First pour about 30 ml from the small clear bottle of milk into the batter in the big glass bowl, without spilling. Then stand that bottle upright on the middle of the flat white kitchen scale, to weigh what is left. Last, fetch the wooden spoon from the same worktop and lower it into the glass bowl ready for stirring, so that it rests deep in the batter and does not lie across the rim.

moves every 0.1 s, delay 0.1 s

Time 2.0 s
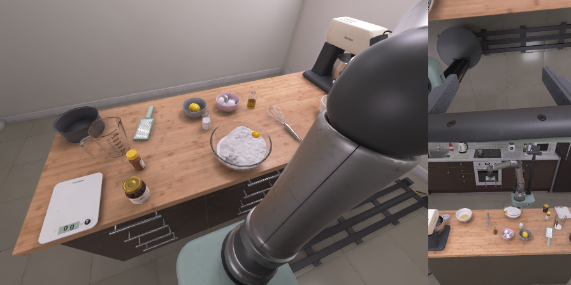C549 R604575337500600500594500534110e539521276

hold
R497501503500499500500
R493503507501497501500
R486507514502493503500
R478511522503489504500
R470514529503486505500
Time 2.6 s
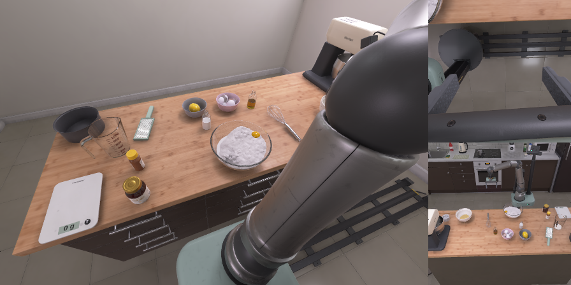C549 R600578342497600502591502542110e538521276

R465515534504484506500
R465516535504484506500
R465516535504484506500
R464516535504483507500
R464516535504483507500
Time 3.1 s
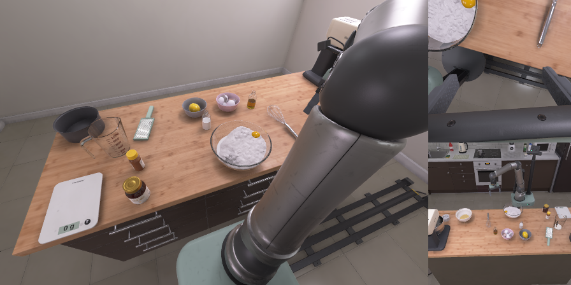C549 R581586360485599506574507567110e539522281

R464516534504484506500
R464516534505484506500
R464516534505483507500
R465516534504483506500
R465516534504484506500
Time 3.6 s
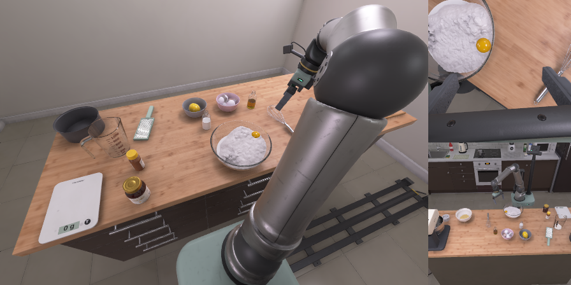C549 R561595379471595506547509588110e543525292

R464516534504484507500
R465516534504483507500
R465516534505483506500
R464516533505484506500e510520531
R464516532504484506494
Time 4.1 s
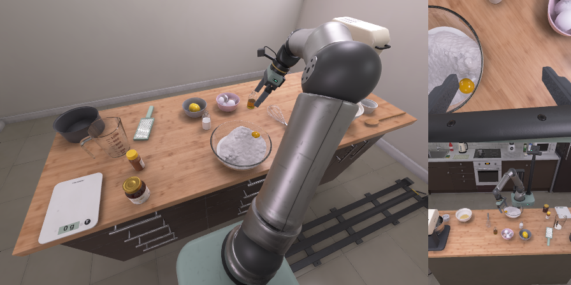C549 R541604398459591501516506599110e548533308

R464519529504484507500
R460523524503485508484
R459528515502487509500
R460532506501489509473
R461534498500491509500
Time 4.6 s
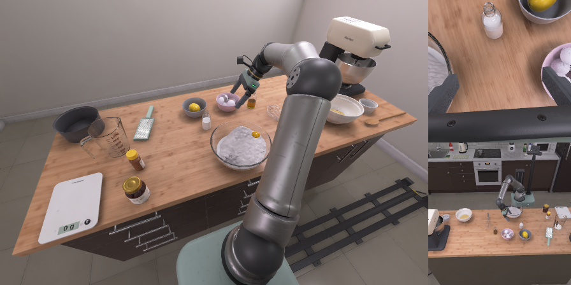C549 R520617410446584492487501599107e550546325

R461536494499492509488
R465535492499494507500
R470533493500497504500
R476526494500498502500
R485517496
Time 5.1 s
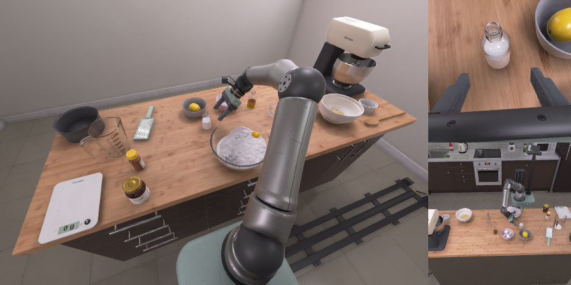C549 R500635407438577485476500597080e550554333

R493509498
hold
hold
hold
hold
R500500500500500500497
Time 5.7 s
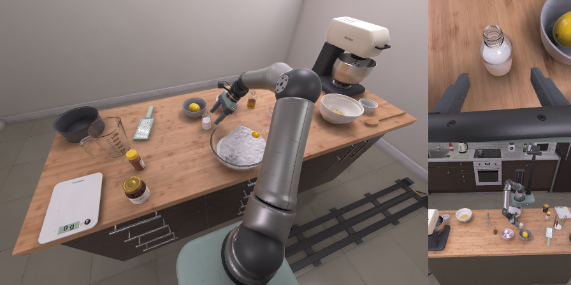C549 R498639406438577484475500597080e549556335

R496502499500500500497
R492505498500500500497
R488507496
R486509495500500500496
R485509495
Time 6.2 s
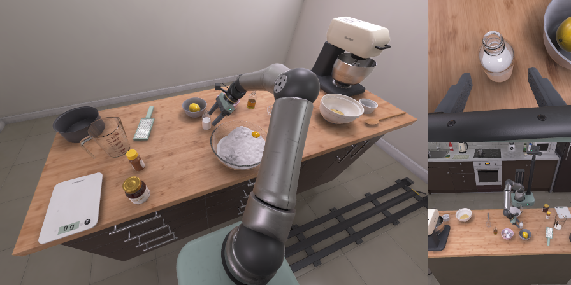C549 R494641405438576484475500597070e548556335

R485509496
R488508496
R491506497
R495503499
R498501500500500500497
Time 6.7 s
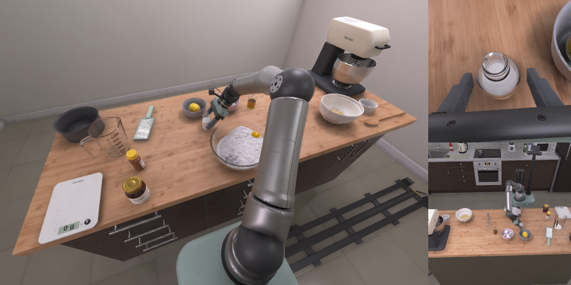C549 R487645403438577484475500597070e546556336

hold
R500500500500500500460
R500500500500500500460
R500500500500500500460
R500500500500500500490
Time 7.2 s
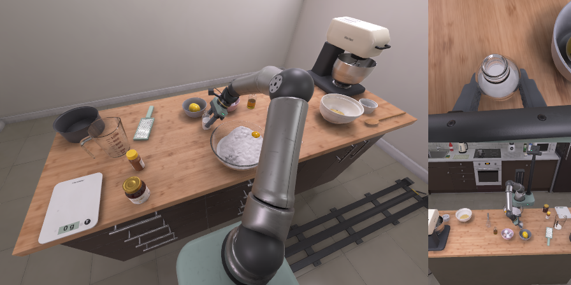C549 R487645403438577484475500597045e546556336

R500500500500500500490
R500500500500500500490
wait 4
R500494500
R500486499
R501474498
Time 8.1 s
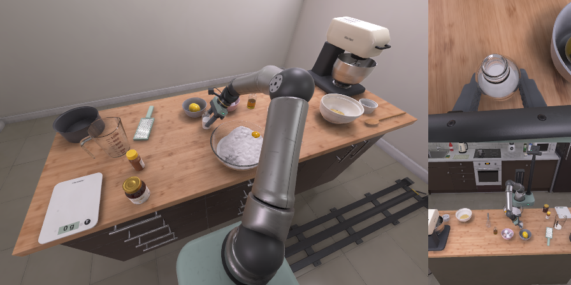C549 R487644403438577484475500597045e546556336

R503464496
R507457491
R511455486
R513459483
R512465484
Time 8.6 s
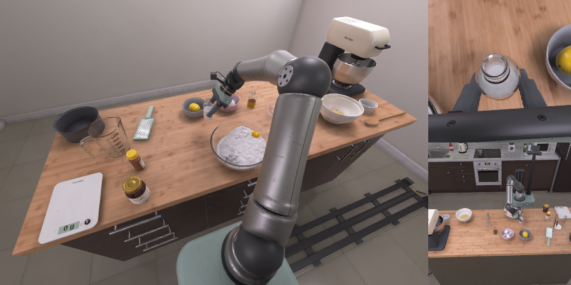C549 R491623398438577485476500597045e546546327

R509475489
R506485493
R502493497
hold
hold
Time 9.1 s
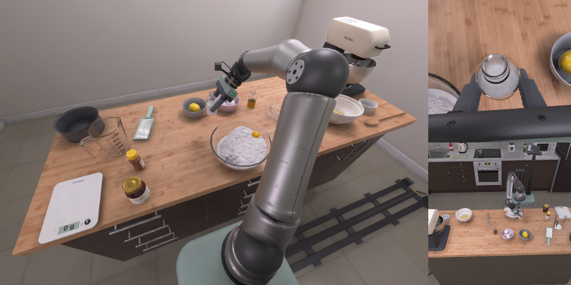C549 R494613393438577484475500597045e546539318

hold
R504500497500501498500
R509500493501502496500
R517498487502504492500
R524498482502505488500
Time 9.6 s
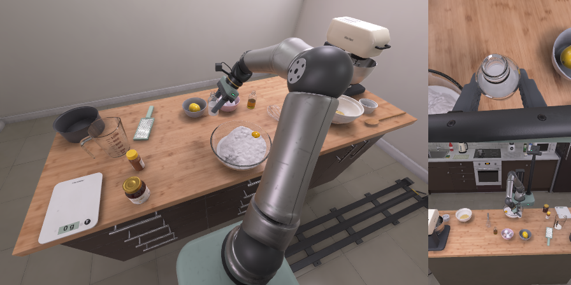C549 R497613391441579486477500597045e546538316

R529498478502506486500
R531498476502506484500
R532499475502506483500
R531500474502506483500
R531500475502506483500
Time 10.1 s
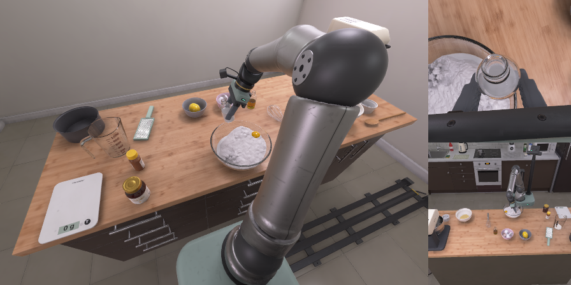C549 R513613379465593496489500599045e539527299

R530500476501505483500
R528501477500505483500
R527502478500505483500
R524501480500504483500
R522502481500504483500
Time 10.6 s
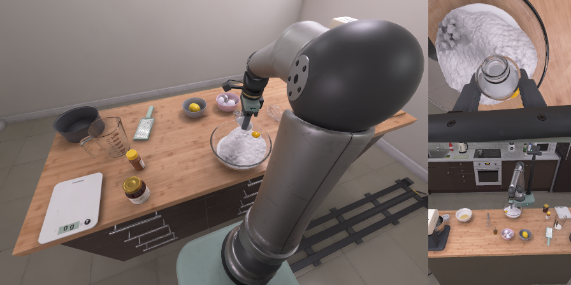C549 R529614366496600500499500600045e531521283

R521503483499504482500
R519503485499503482500
R515503489499502482500
R513503491499502482500
R511503493499502483500
